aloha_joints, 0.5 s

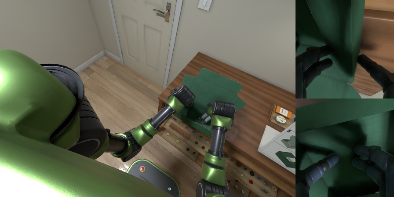R joints -17 10 103 -9 -76 -151, 562 -67 819, -1 17 -98, -99 17 4, 23, tips 0 -19 143, 12 24 144, -12 19 146. L joints -21 7 111 -32 -96 -77, 571 77 859, 46 -31 -84, 21 95 -24, 40, tips 0 29 146, 12 -29 147, -12 -27 146. Torso joints 558. Base. Head 33 57. Camera 87 38 1550, 46 29 -84, 54 -84 0
[-0.362, 0.121, 1.945, -0.552, -1.670, -1.339, 0.31, 0.000, 0.029, 0.146, 0.012, -0.029, 0.147, -0.012, -0.027, 0.146, -0.295, 0.182, 1.801, -0.162, -1.324, -2.627, 0.18, 0.000, -0.019, 0.143, 0.012, 0.024, 0.144, -0.012, 0.019, 0.146, 0.558, 0.000, 0.000, 0.000, 0.570, 0.997]

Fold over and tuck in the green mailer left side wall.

[-0.391, 0.234, 1.770, -0.636, -1.796, -1.492, 0.25, 0.000, 0.023, 0.146, 0.012, -0.027, 0.146, -0.012, -0.023, 0.146, -0.293, 0.170, 1.776, -0.156, -1.294, -2.623, 0.17, 0.000, -0.019, 0.144, 0.012, 0.021, 0.146, -0.012, 0.019, 0.146, 0.557, 0.000, 0.000, 0.000, 0.570, 0.997]
